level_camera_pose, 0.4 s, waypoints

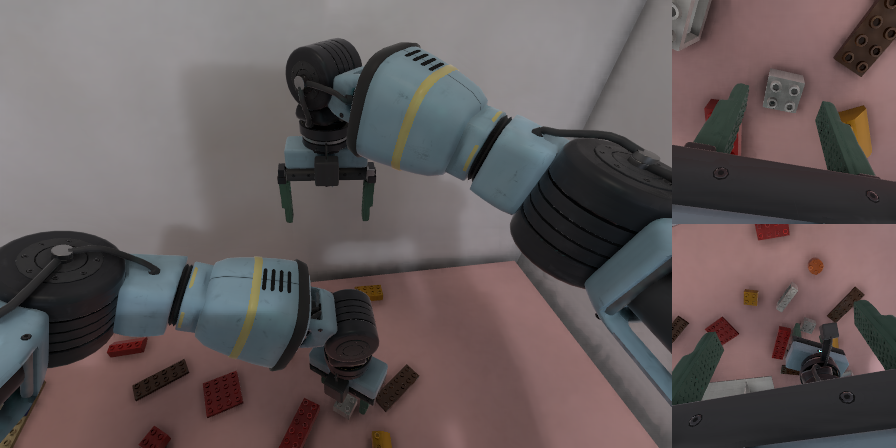R -13 321 419, 0 100 0, 100 0 3, 110. L 18 586 252, 0 100 0, 87 0 -50, 58. Base. Camera 634, 0 63 77, 100 0 0
R497580355500600500600500503110 L504647313500600500587500450058 B500500500

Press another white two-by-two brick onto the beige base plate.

L504653313500600499586499449058
